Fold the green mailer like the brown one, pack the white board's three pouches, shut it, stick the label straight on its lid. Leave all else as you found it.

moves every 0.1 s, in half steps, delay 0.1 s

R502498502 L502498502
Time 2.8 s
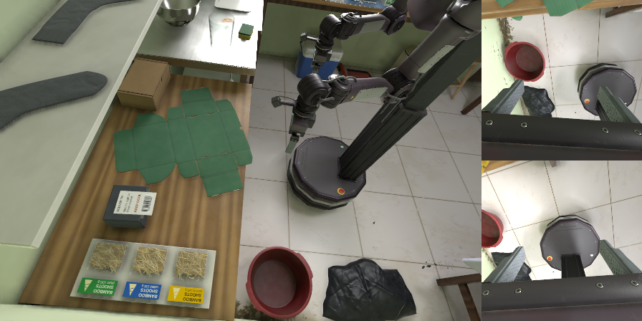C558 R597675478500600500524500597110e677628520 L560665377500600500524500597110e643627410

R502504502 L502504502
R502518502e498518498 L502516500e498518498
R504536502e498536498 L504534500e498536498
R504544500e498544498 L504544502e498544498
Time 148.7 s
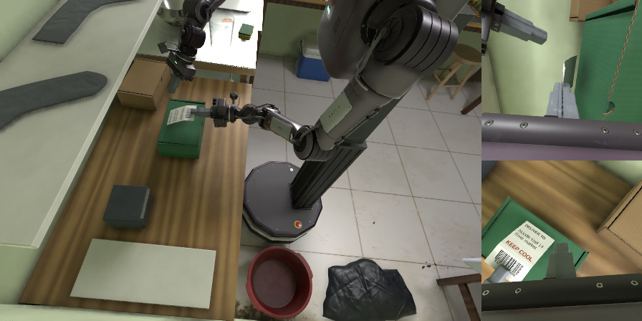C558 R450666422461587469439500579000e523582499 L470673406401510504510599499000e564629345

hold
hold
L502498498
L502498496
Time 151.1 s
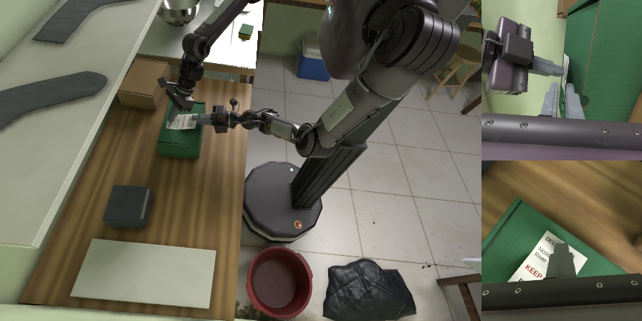C558 R449685404460586469439500579000e519593480 L471682405401514503514599500010e565630348

L534496498
L542496498
R504506500 L540494492500500498540
R512492500 L532478466500500492540
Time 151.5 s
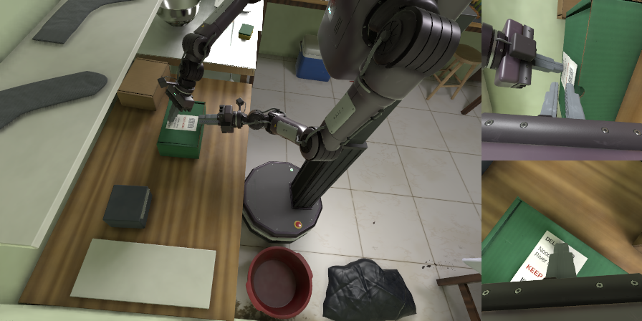C558 R449685404460586469439500579000e519593480 L479681404401515503515599500010e569631345

R524476500 L524462438500500486540e506488400
R544474498 L524452426500500482540e502476388
R558490498 L526450424500500482540
R544512500e506504510 L526450426500500482535
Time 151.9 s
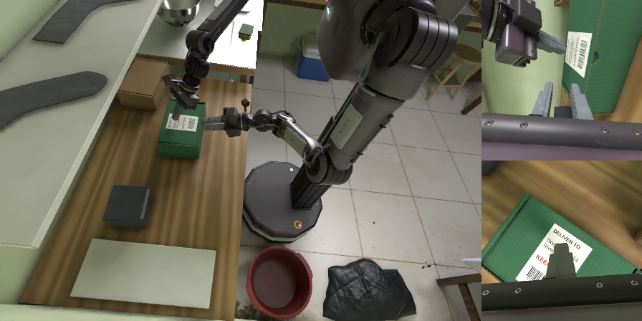C558 R457682404461587469439500579000e521592486 L483672389404528503528596499040e571626322

R516522502 L522452428500500482500
R500522500 L520454428500500482500
R500516500 L518456432500500482500
R508492500 L514472460
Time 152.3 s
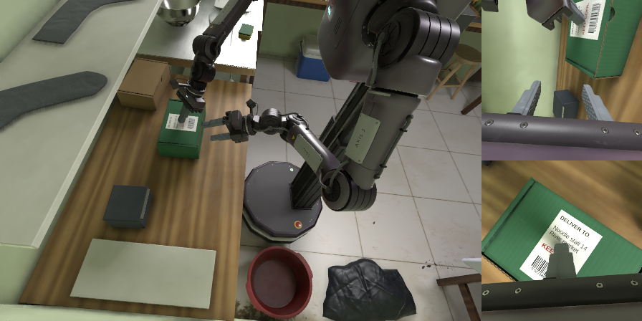C558 R459686404460586469439500579000e521593485 L488662373409541503541591499060e574616302

R518474500
R538472500 L500498502
R558490502
R546510502
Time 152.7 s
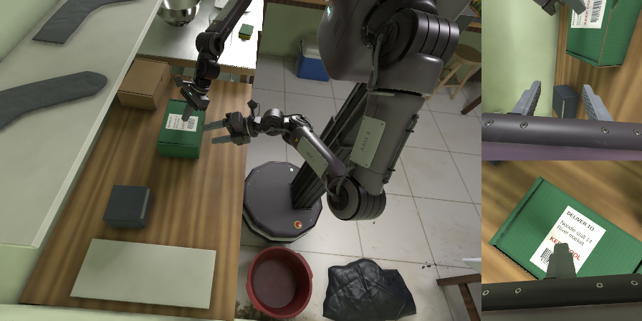C558 R466682404460587469439500579000e523593490 L488661372409542503542591499060e574614301

R520524502
R504524500e498504490
R502512500
R502468506
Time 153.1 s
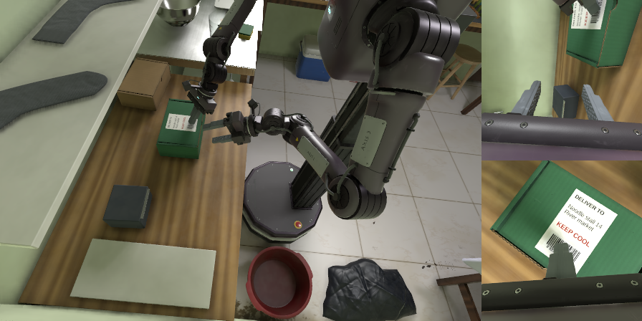C558 R469685404461587469439500579000e524594490 L488661372409542503542591499060e574614301

R508428516500498500540
R514412538500498500540
R526424562500500500540e518458566
R530438578500500500540e530456576
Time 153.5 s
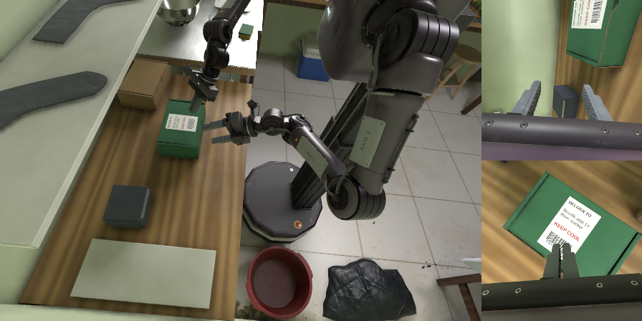C558 R472670411461587469438500579017e526586501 L488661372409542503542591499060e574614301

R532444584500500500540e542460576
R534446584500500500528e550460574
R530450576e550462564
R520470546e532476538
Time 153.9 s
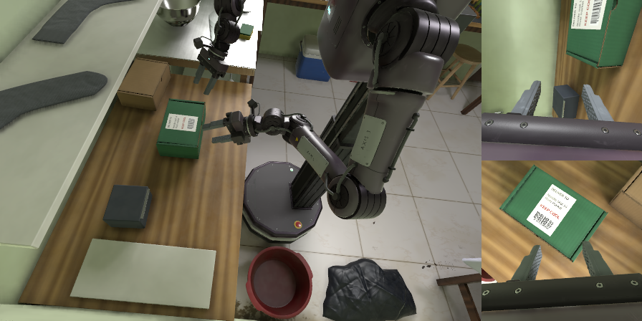C558 R480658431460586469438500579060e537577517 L488661372409542503542591499060e574614301

hold
hold
hold
hold
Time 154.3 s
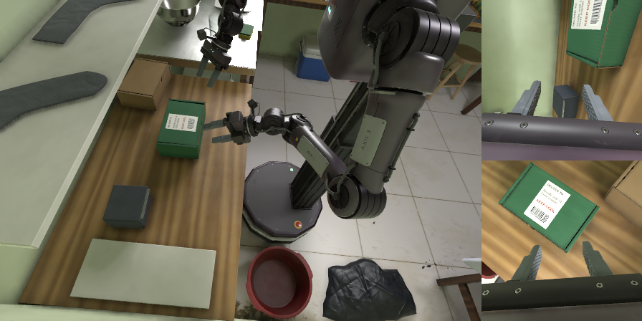C558 R480657431461587469438500578060e539576518 L488661372409542503542591499060e574614301

L504498500
L506498500
hold
R502498498
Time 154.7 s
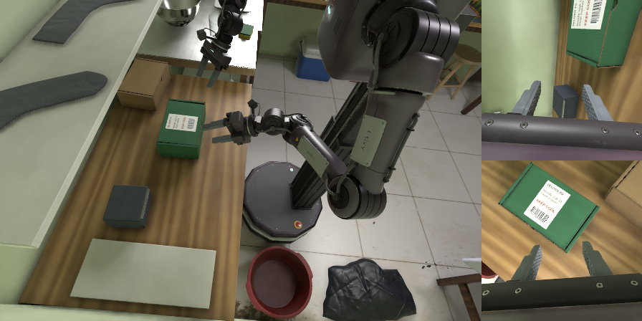C558 R480657431461587469438500579060e539576518 L488661372409542503542591499060e574614301

L502500500
hold
hold
hold
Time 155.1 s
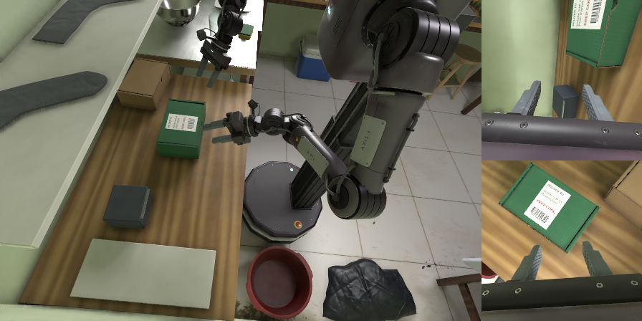C558 R480657431461587469438500579060e539576518 L488661372409542503542591499060e574614301

hold
hold
hold
hold
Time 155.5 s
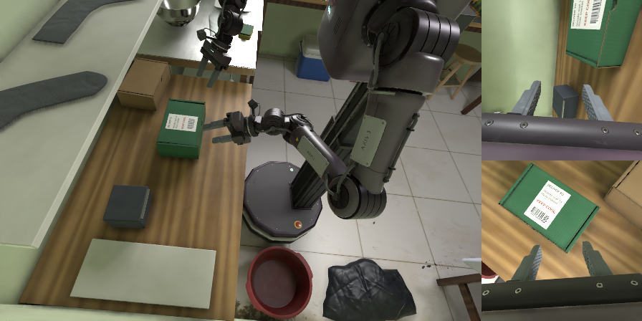C558 R480657431461587469438500579060e539576518 L489661372409542503542591499060e574614301

hold
hold
hold
hold
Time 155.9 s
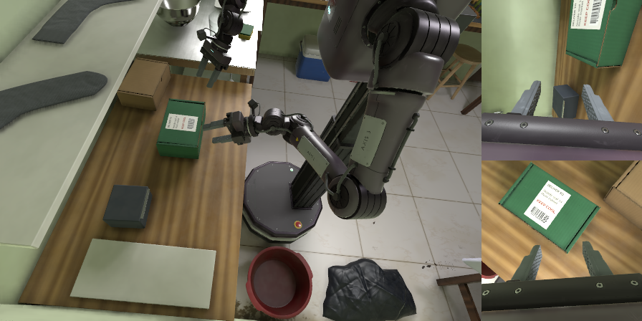C558 R480657431461587469438500579060e539576518 L488661372409542503542591499060e574614301

done
